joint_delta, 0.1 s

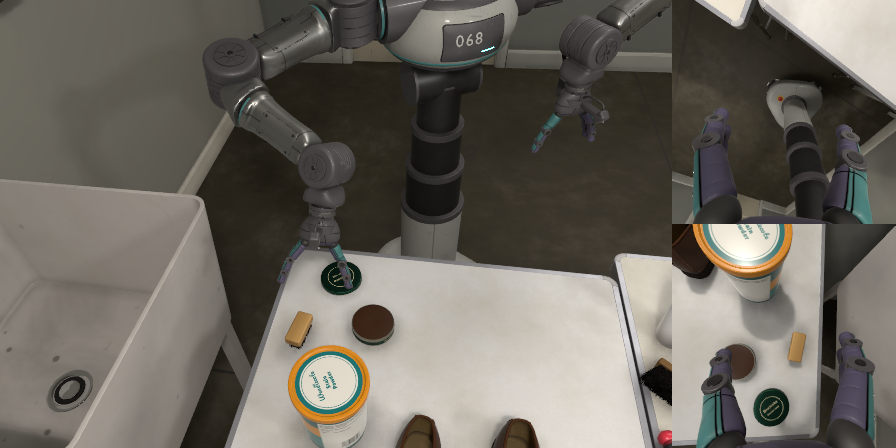R joints 87 72 77 104 55 67 -30, 380 -361 166, 40 -29 -87, -34 -93 16, 83, tips 0 -50 96, 8 49 97, -8 50 97. L joints 119 32 59 122 105 66 -11, 276 97 220, 0 0 -100, 0 -100 0, 83, tips 0 50 96, 8 -49 97, -8 -49 97. Torso joints 322. Camera 868 -416 766, -69 13 -71, 27 96 -8

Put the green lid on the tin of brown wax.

R467541472594475485577500t500499500i500499500m500499500
